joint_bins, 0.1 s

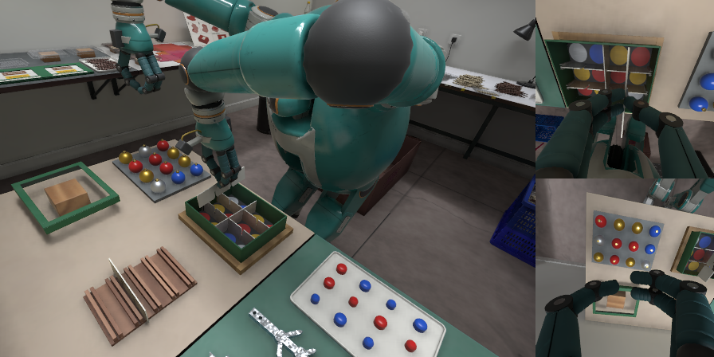R joints 116 75 -74 114 108 -92 -48, 445 -193 239, 0 0 -100, -41 91 0, 13, tips 0 -15 130, 12 15 130, -12 15 130. L joints 119 49 -92 118 -76 75 11, 364 57 115, -14 4 -99, 20 -98 -7, 0, tips 0 7 144, 12 -7 146, -12 -8 146. Torso joints 416. Base. Camera 601 502 478, -52 -63 -58, -81 58 10

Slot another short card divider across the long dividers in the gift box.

128 128 128 128 128 128 128 26 128 128 128 128 128 128 128 128 128 128 128 127 129 126 127 130 0 128 128 128 128 128 128 128 128 128 128 128 128 128
